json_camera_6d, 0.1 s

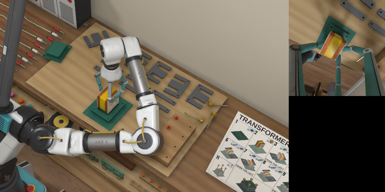R -139 2 1756, -7 59 80, 81 50 -30, 47, tips 0 -49 199, 14 15 196, -14 15 196. Base. Camera 2343, 6 -59 -80
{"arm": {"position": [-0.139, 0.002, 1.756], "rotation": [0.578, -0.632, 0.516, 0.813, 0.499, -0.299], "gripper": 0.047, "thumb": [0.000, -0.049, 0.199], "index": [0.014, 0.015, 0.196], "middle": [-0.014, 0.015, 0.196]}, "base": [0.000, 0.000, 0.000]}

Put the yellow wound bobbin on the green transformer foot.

{"arm": {"position": [-0.139, 0.004, 1.758], "rotation": [0.578, -0.639, 0.507, 0.813, 0.501, -0.295], "gripper": 0.032, "thumb": [0.000, -0.006, 0.189], "index": [0.017, -0.014, 0.191], "middle": [-0.017, -0.014, 0.190]}, "base": [0.000, 0.000, 0.000]}
